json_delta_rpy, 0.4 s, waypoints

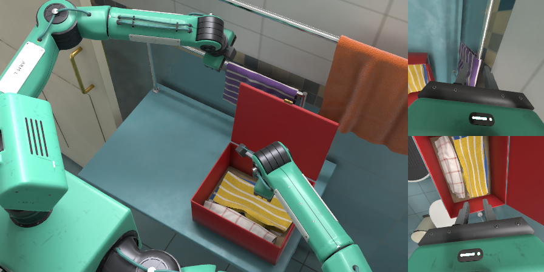R 498 -309 238, 21 0 -98, 98 3 21, 32. L 751 -17 348, 46 0 -89, 89 2 46, 35. Base. Camera -87 -480 1328, 48 31 -82, 53 -85 -1

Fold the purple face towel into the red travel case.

{"right": {"position": {"x": 0.0, "y": 0.1, "z": 0.1}}, "left": {"position": {"x": 26.7, "y": -1.1, "z": -32.3}, "rotation": {"roll": -0.3, "pitch": 0.9, "yaw": 0.1}}}
